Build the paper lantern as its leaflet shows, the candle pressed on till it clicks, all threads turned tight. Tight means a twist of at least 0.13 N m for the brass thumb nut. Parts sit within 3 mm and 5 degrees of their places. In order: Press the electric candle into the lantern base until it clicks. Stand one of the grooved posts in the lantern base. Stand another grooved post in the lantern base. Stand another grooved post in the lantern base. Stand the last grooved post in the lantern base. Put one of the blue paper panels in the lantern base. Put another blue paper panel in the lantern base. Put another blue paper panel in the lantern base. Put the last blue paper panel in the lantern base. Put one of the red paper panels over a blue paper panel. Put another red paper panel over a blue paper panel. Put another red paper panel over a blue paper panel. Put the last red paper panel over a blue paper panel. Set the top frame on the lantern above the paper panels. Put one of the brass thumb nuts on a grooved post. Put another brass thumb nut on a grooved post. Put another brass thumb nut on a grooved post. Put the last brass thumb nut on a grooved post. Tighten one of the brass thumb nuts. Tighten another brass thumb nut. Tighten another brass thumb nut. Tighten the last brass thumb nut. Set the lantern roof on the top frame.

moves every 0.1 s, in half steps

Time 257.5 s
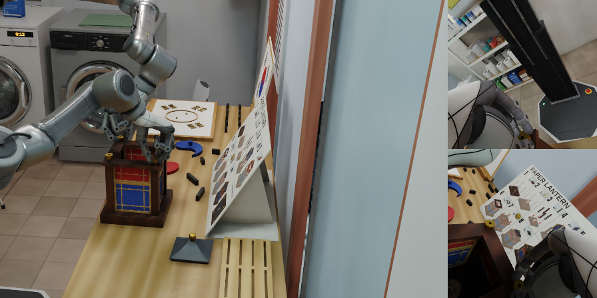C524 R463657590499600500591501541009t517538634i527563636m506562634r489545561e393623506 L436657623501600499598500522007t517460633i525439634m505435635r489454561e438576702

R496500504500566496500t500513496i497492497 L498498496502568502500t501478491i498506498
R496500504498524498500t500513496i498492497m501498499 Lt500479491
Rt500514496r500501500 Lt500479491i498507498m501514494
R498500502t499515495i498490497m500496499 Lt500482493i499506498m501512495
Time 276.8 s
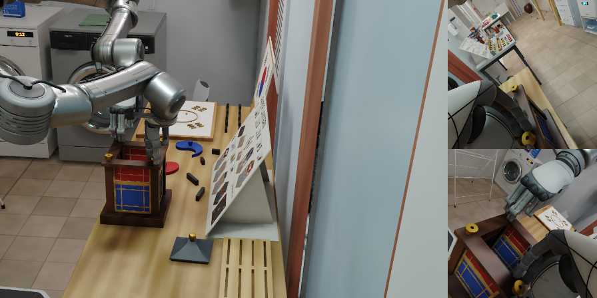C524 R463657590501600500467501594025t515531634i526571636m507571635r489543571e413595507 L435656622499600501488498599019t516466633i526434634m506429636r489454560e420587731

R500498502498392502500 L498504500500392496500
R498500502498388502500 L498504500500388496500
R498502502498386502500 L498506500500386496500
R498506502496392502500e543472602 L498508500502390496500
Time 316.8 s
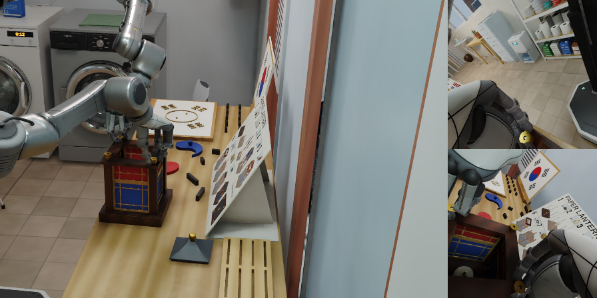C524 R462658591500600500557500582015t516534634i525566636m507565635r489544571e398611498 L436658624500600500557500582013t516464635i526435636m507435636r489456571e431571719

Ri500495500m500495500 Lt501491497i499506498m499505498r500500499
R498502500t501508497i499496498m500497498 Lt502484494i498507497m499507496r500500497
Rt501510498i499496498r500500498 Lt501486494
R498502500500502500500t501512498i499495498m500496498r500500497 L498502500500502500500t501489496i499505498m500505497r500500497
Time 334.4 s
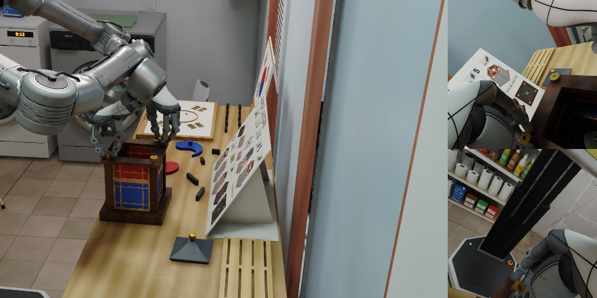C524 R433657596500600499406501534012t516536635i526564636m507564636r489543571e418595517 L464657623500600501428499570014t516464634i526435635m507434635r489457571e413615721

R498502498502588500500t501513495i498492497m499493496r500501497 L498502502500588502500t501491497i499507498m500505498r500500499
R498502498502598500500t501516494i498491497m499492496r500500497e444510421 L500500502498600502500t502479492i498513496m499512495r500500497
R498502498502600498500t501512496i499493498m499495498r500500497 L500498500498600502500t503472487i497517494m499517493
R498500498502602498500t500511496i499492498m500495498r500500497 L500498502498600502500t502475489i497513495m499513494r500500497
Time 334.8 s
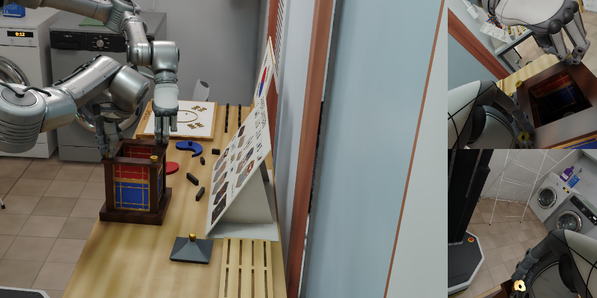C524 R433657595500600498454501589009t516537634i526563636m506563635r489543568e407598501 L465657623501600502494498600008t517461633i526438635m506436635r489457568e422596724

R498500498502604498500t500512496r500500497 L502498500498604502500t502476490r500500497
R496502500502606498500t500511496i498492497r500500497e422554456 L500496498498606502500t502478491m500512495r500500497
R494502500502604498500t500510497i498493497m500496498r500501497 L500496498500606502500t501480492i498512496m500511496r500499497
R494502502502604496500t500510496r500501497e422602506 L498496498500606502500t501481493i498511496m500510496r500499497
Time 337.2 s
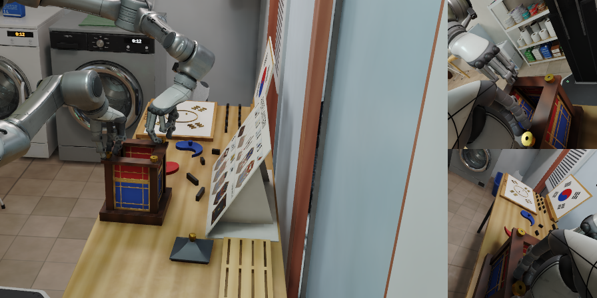C524 R432657595501600498531502595025t515530634i526571636m507571635r489545566e388615493 L465656623500600502567498574024t515469634i526429635m507430635r489456567e434590703

R502498498502396504500r500499505e574394492 L496500504496396500500r500501505
R502498500502396504500r500498504 L496502504498394498500
R500498500502398502500 L496502502498396498500r500500502
R500498500500400502500 L494502500496400498500e449552555
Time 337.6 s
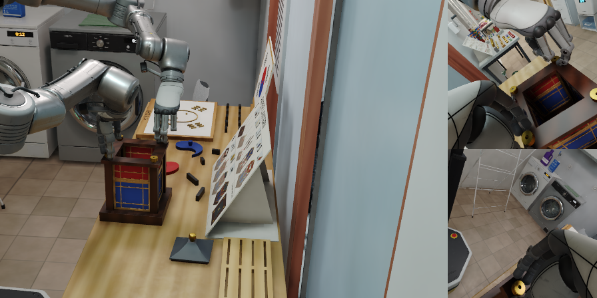C524 R432656595502600500455501589024t515530634i526571636m507571635r489543571e404597496 L465656623499600502494498600024t515469634i525429636m507430635r489457571e426590721

R500498502498398504500 L494500498496400498500
R500498504498396504500 L496500500498398496500e446600509
R500502502498396502500 L496504500500396496500
R498506500498396502500 L496508498500396496500
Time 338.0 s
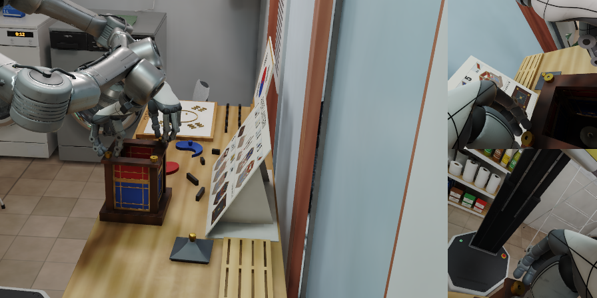C524 R433657595501600501405501531024t515530634i525571636m507571635r489543571e417593513 L465656623498600500426499567024t515469634i525429636m507430635r489457571e415610724

R498504500498426502500 L498506498500426496500
L498504498500468496500
R498502500498494500500
R498502500498498500500
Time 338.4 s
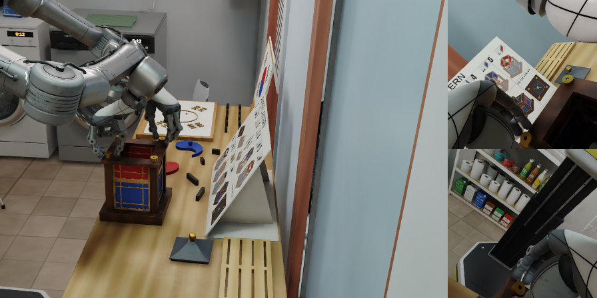C524 R432657595500600500400500508024t515530634i526571636m507571635r489543571e421592521 L465657623500600499412500548024t515469634i525429636m507430635r489457571e412619718

L498500500
Ri500498499 Li500501500m500501500
R498502500500502500500t500503500i500495499m500496500 L498500500502502500500t500497500i500505500m500505500
R498502498500504500500t501504500i500495500m500495500 L498502500502504500500t501496500i500505500
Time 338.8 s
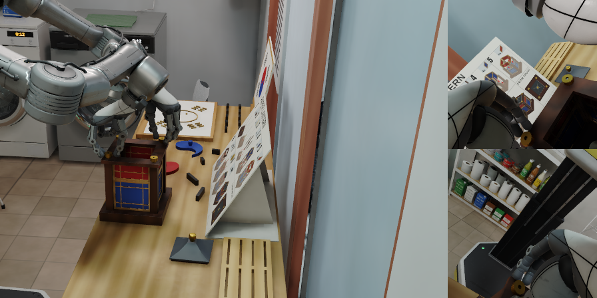C524 R433657596500600500400500508022t515531634i526568635m507570635r489543571e421592522 L465657623500600500412500548022t515469634i525431636m507431636r489457571e412619718

R498502498500508498500m500495500 L498502500500508500500i500506500m500506500
R498500500500512498500t500503500i500496500m500495500 L498502500500512500500t501497501i500505500
R498500500500528500500t500503500 L498500500500528500500t500497501
R498502500500550500500t500503501m499500500 L498502500500550500500t501496500i500501499
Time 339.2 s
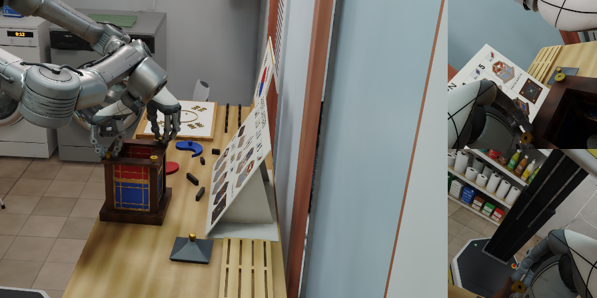C524 R433657596500600499403500526013t516535634i526564635m507565636r489543571e420593519 L465657623500600501422500563013t516465635i526436636m507436636r489457571e413616720

R498502498500574500500t501504500i500501500 L498502500500574502500t501492497i499506498m500505498r500500499
R498502498502592500500t501508498i499495499m500494498 L498500502500594502500t502483494i498511497m499509496r500500497
R498502498502600498500t502520492i498489496m500488495r500501497e442510419 L498500502498602502500t501482493i498512496m499510495
R496502498502602498500t502525489i497485494m499486493r500500497 L500500502498600502500t501485495i498510497m499509496r500500497
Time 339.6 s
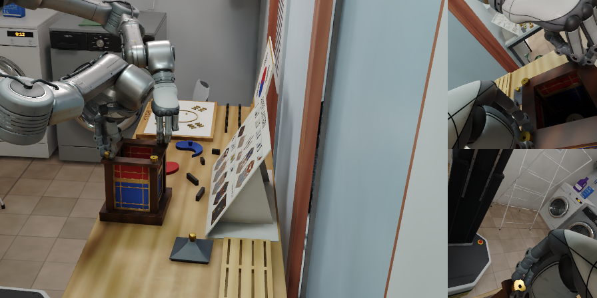C524 R433657595500600498442502582009t517538634i526563635m507563635r489544569e411595504 L465657623500600502482498598008t517462634i526437636m506438635r489457569e420598725

R496500498502604498500t502520492i497488495m499490495r500500497 L500498502498600502500t501487496i498508497m500508497r500500497
R496500498502604498500t501517493i498490496m500492496r500500497 L500498502498602502500t500488496m500507497r500500497
R496500500504604498500t501516494r500500497 L500498500500604502500t500489496r500500497
R494500502504604498500t501516494m500492497r500501497e419590482 L500498500500606502500t500490497i499508497m500506497r500499497
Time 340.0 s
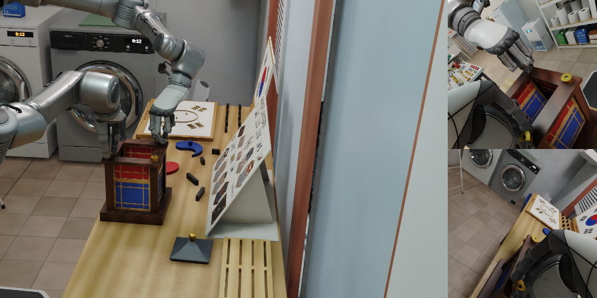C524 R433657595499600499517501599009t517538633i526563635m507562635r489544565e396602492 L465657623501600500556499583009t516462634i526437636m506438635r489456565e430590713

R494500502502606496500t501517494r500501497 L498498498500608502500t500491497r500499497
R494500502500606496500t501518494r500501497 L498498498502606502500t500491497i498507497r500499497
R494500502500606498500t501518494r500501497 L498498500502606500500t500490497r500499498
R496500504500606498500t501517494 L498498500502606500500t500489497r500499498
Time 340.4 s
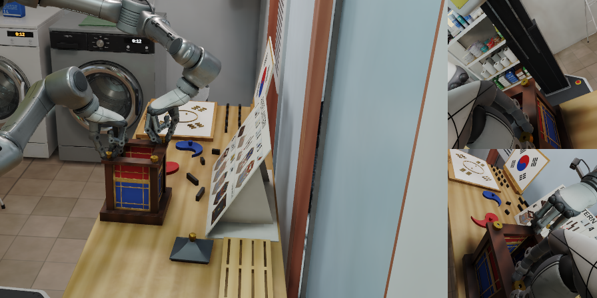C524 R432657595499600500583501556009t517538633i526563635m506562635r489545562e382627499 L465657623500600499598500517009t516463634i525437635m506438635r489455561e437589692

R496498504500578496500t501516494r500501498 L498498500504578500500t500488496i499508498m500507497r500498499e514484425
R496498502500536496500t501516494i498491497r500502499 L498498500504536500500t500486495i499509497
R496500502498508498500t501515494 Lt500486495
Rt501515495m500493497 Lt499492497i499505498m500505498
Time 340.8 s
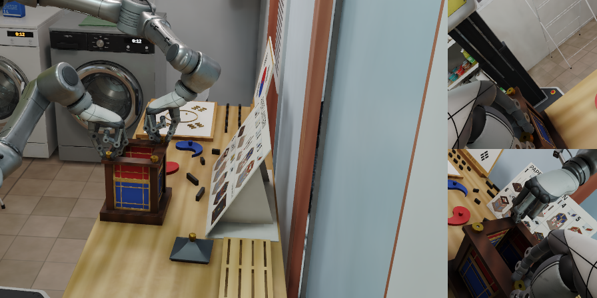C524 R432657595500600500594500533009t517538633i526563635m506562635r489547560e379636508 L465657623500600500600500492009t516463634i526438635m507438635r489453561e439587683

Rt500514495 Lt499492497
Rt500515495 Lt499492498
Rt500510497i498494498m500495498 Lt499494499i499504499m500503499
Rt500503499i499498499m500498499 L500498500500498500500t500498500i500501500m500501500
R496498502500496500500t500499500i500501500m500501500 L500498502500496500500t500500499i500499500m500499500
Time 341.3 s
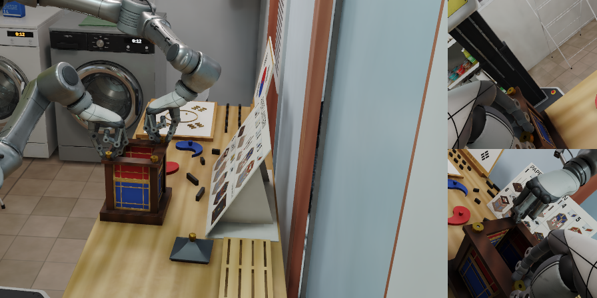C524 R432657595500600500594500534010t516537634i526564635m507563635r489547560e379636508 L465657623500600500600500493011t516463634i527436636m507437636r489453561e439587683

R496498502500488500500 L500498502500490500500t500501500
R498498502500478500500t500499500 L498498502500480500500i500500499m500500499
R498498502500460500500t500499500i500501500m500500499 L498496502500460500500t500502500i500499500m500500499
R498496500500440500500t500497500i500503500m500503500 L498496502500440500500t499504500i500497500m500498499
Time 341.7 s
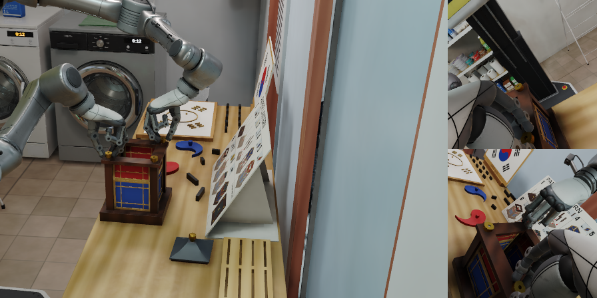C524 R432657596500600499583500556014t516535634i526565635m507566636r489547560e381632503 L465656623500600501599500516014t516465634i527435636m507435635r489453561e439588686

R498498500500420502500t499494500i500505500m500507499r500498503 L498498502498418498500t499505500i499493500m500493500r500502503e486506577
R498500500500404502500t499495500m500506499r500499505 L498500502498402498500r500503507
R500500498502396502500t500497500i499503500m500503499r500499506 L496500504498396500500i499497500m500496500r500503507
R502498498502396502500m500500501r500499506e569382479 L496500504498396500500r500501506e465506600
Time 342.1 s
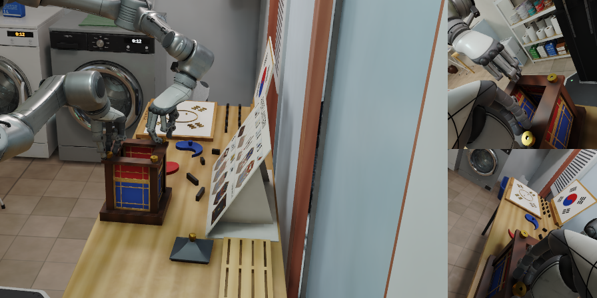C524 R432657596501600498525501597024t515530634i526570635m507571635r489546566e391610492 L466656623500600502563498578025t515469634i526429636m507429635r489457567e434589705

R502498498502398502500r500499505 L496502504498394500500m500501500r500500504
R502498498502398504500r500498504e576424532 L496504504498394498500r500500503
R502498500500398504500t500500501 L494502502496398498500e453526570
R500498502500398502500 L492500498496402498500e446564551
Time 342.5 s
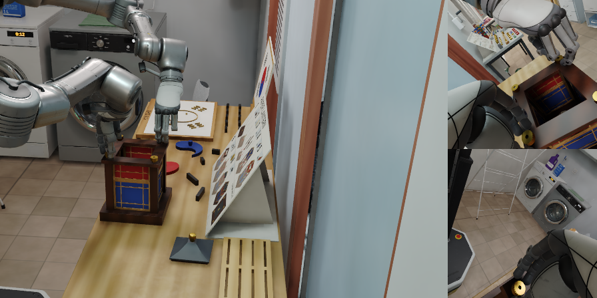C524 R432657595501600500450501586024t515530634i525570635m507571636r489543571e406594497 L465656624499600502489498599024t515470634i526429636m507429635r489457571e425591722

R500498502498398502500 L494500498496398496500e445588529
R500500502498396502500 L496502498498396496500
R498504502498396502500 L496506498498396496500
R498506500496402502500 L496508498500402496500
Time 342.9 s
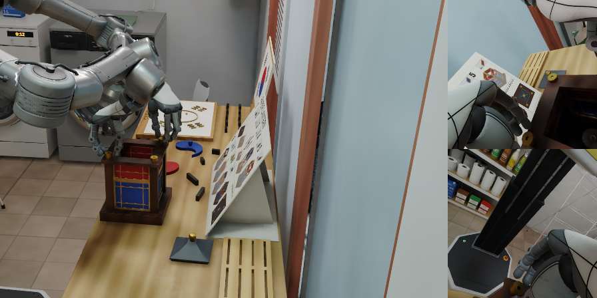C524 R432657596501600501406501535024t515530634i525570635m507571636r489543571e419591514 L465656623499600500429499570024t515470634i526429636m507429635r489457571e415610723

R498504500496438502500 L496506498500438496500
hold
hold
L498502498502500500500
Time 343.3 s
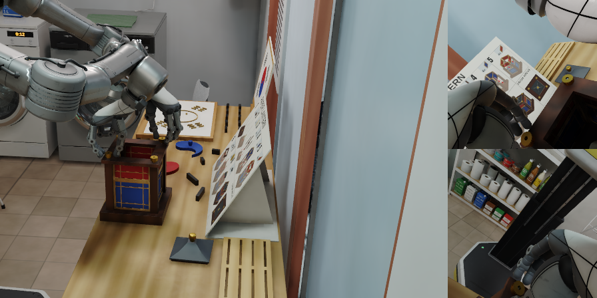C524 R432657596500600500400500508024t515530634i525570635m507571636r489543571e422591522 L465657623500600500412500548024t515470634i526429636m507429635r489457571e412618719

hold
hold
Rt500503500i500499500m500497500 L498502500500502500500t500499500i500502500m500502500
R500502500500504500500t501506500i500496500m500494500 L496502500500504500500t501496500i500506500m500505500
